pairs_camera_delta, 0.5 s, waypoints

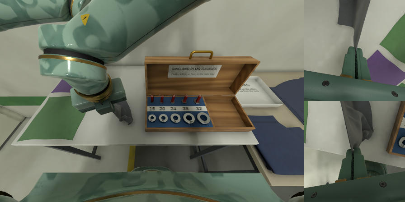R -139 23 338, -15 40 91, 92 -29 28, 2. L -234 -155 466, -3 64 77, -91 29 -28, 2. Base. Head 0 54. Camera 479, 0 -58 -81

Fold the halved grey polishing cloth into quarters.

R: position x=-27 y=+28 z=+17 rotation rx=-1.1 ry=-1.9 rz=+1.4 grip=-1 | L: position x=-27 y=+27 z=+16 rotation rx=-1.2 ry=-1.7 rz=+1.6 grip=-2 | base forward=+0 left=+0 turn_left=+0.0 | head pan=+0.1 tilt=+0.0
